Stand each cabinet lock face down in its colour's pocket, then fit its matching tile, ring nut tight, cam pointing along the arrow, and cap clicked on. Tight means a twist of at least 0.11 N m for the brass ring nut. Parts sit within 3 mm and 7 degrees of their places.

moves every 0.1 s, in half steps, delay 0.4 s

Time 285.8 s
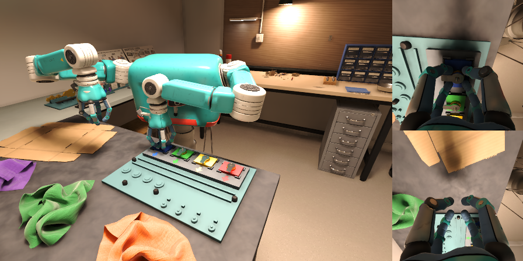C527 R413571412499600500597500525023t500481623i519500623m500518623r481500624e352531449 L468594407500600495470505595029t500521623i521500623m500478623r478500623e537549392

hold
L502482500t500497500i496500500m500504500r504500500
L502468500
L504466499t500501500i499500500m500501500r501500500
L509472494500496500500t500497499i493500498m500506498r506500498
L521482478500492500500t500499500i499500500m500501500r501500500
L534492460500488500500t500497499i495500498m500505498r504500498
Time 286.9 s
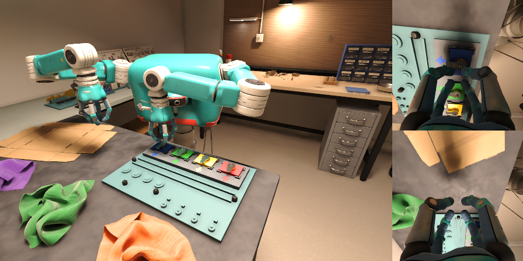C527 R413571412500600500597500525023t500481623i519500623m500518623r481500624e352531449 L471587404500600495465505594022t500518622i517500622m500483622r483500622e540545392

L563496427500476500500t500507504i511500505m500490505r490500505
L563496427500476500500
L565494427500476500500
L565494427500476500500
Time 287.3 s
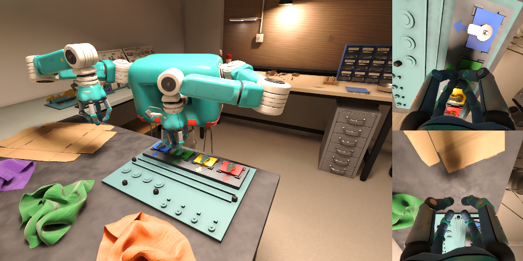C527 R413571412500600500597500525023t500481623i519500623m500518623r481500624e352531449 L485587389500600496450504587005t500511619i507500618m500492618r492500618e554545393

L563496427500474500500
L563496429500476500500
L563496429500476502500
L563496429500476502500
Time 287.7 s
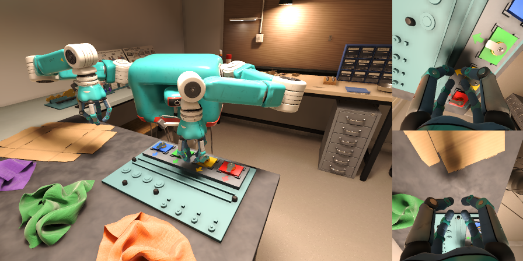C527 R413571412499600500597500525023t500481623i519500623m500518623r481500624e352531449 L500586373501600496435503576022t500518623i518500623m500482623r482500623e566545395

L555502435500478500500
L545512448500482500500
L534522462498488500500
L523528474498492500500
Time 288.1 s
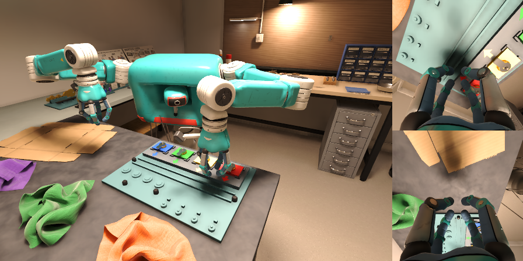C527 R413571412499600500597500525023t500481623i519500623m500518623r481500624e352531449 L514586357500600497422502562023t500518623i518500623m500482623r482500623e572544398

L513524486500494500500
L505514495
L502504500
hold
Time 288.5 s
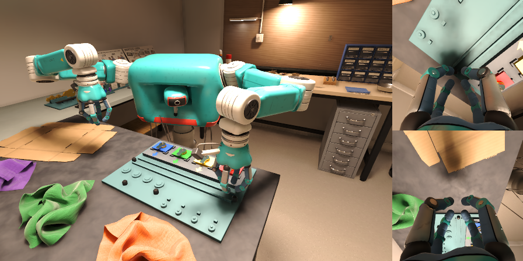C527 R413571412499600500597500525023t500481623i519500623m500518623r481500624e352531449 L524589346501600497415502552023t500518623i518500623m500482623r482500623e574545398

hold
hold
hold
hold
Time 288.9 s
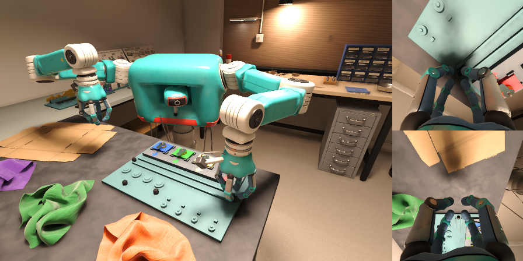C527 R413571412499600500597500525023t500481623i519500623m500518623r481500624e352531449 L525592345501600497414502551023t500518623i518500623m500482623r482500623e574547398

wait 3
L505500505
L511504508
L509508508
L503512505
L502516500
L500518500
L500514502
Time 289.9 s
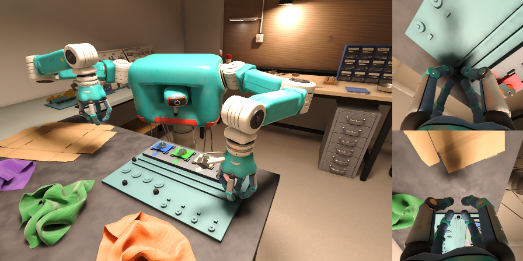C527 R413571412499600500597500525023t500481623i519500623m500518623r481500624e352531449 L526593346501600497414502551023t500518623i518500623m500482623r482500623e575547399

L500506502
hold
Lt500496500i496500500m500504500r503500500
Lt500495500m500505500r504500500
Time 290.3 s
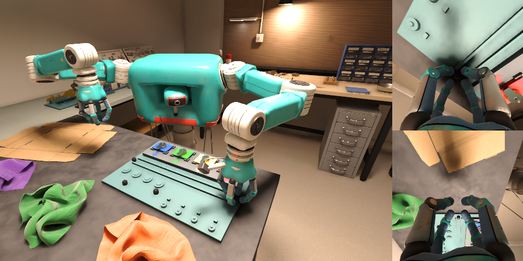C527 R413571412499600500597500525023t500481623i519500623m500518623r481500624e352531449 L526597346501600497414502551023t500518623i518500623m500482623r482500623e576549399

Lt500495500i495500500r504500500
Lt500495500i495500500m500505500r505500500
Lt500495500i495500500m500505500r505500500
Lt500499500i495500500m500501500r505500500
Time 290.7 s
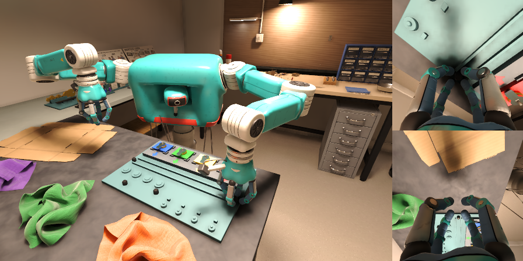C527 R413571412499600500597500525023t500481623i519500623m500518623r481500624e352531449 L526598346501600497414502551020t500517623i517500623m500483623r483500623e575549399

Li494500500r500500499
Lt500495498i495500497m500507497r505500497
Lt500491496i490500494m500512494r510500494
Lt500489494i487500491m500516491r515500492
